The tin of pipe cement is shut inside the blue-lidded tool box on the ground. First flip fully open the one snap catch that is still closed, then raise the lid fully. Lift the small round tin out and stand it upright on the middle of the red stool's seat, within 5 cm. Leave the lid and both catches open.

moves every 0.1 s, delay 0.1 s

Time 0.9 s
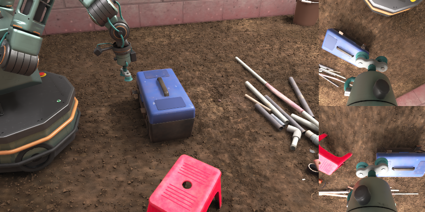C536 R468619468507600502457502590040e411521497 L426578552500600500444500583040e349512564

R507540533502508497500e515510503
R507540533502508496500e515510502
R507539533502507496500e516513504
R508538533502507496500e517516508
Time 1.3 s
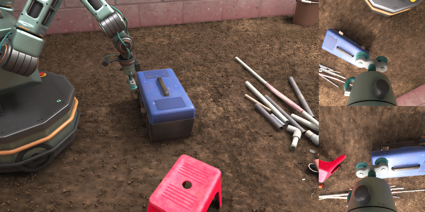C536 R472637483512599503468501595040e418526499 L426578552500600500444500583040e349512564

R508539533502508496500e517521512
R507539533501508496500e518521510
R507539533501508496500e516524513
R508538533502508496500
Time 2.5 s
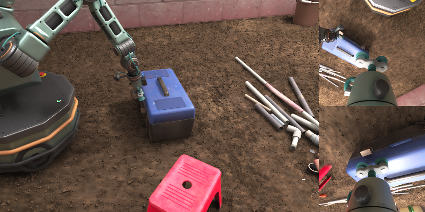C536 R478666507522597503488500599040e431545507 L426578552500600500444500583040e349512564

R498522499
R498529499
R498531500
R499529501
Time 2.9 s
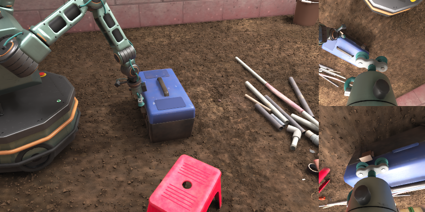C536 R478678507522597503488500599040e436554509 L426578552500600500444500583040e349512564

R500525500
R501519501
R501515501
R501514501
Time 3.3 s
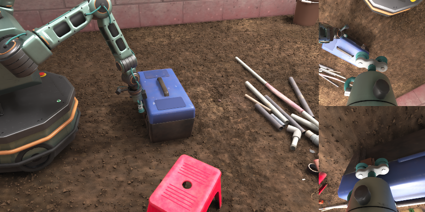C536 R478686508522597503488500599040e439562511 L426578552500600500444500583040e349512564

R501514500
R501511499
R501510499500501500500
hold
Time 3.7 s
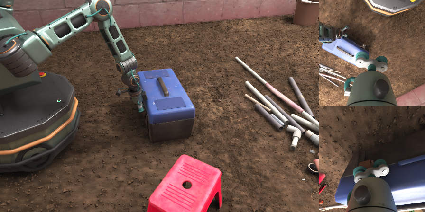C536 R478688508523597502488501599040e439564511 L426578552500600500444500583040e349512564

hold
R501511499501501501500
R501513499501503501500
R501514499501504501500
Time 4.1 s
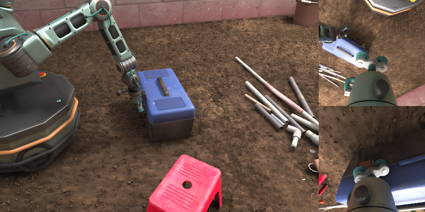C536 R478688508523597501491501600040e439564511 L426578552500600500444500583040e349512564

R501516499501504501500
R501516499502505501500
R501515499504507502500
R501515499505507502500
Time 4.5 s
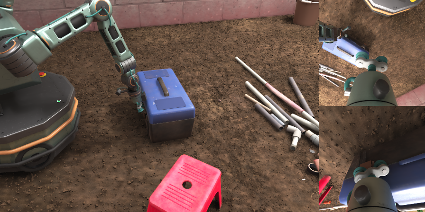C536 R477689508523597501499499600040e440564511 L426578552500600500444500583040e349512564

R503511500505506502500
R502507501504506502500
R499503501504507502500
R498500500504506502500
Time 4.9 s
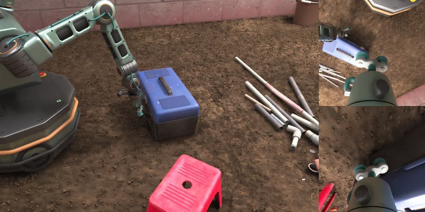C536 R477692508521598504510494599040e443566508 L426578552500600500444500583040e348513564

R498500500504505502500
R499500500
R500500500501501500500
hold
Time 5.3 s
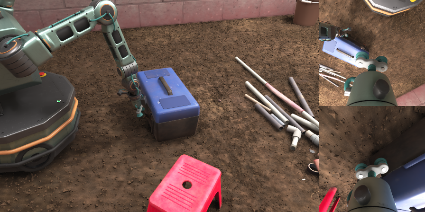C536 R477692508520598507514490598040e444565506 L426578552500600500444500583040e348512564

hold
R500502499499498499500
R500503499499496497500
R501503499499495496500
R501503500499495496500
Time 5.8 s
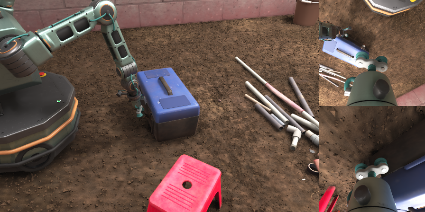C536 R477693507523597507509491599040e443566508 L426578552500600500444500583040e349512564

R501504500499495496500
R500504499499494496500
R500504499498494497500
R501504499498495497500
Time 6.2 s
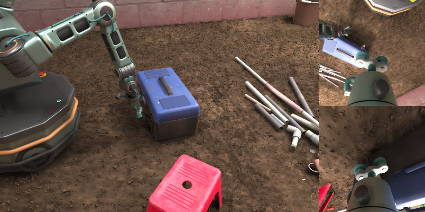C536 R477694507528596506501493600040e442568510 L426578552500600500444500583040e349512564

R501504500499495496500
R501504499499495496500
R501503499499494496500
R501503499499494496500
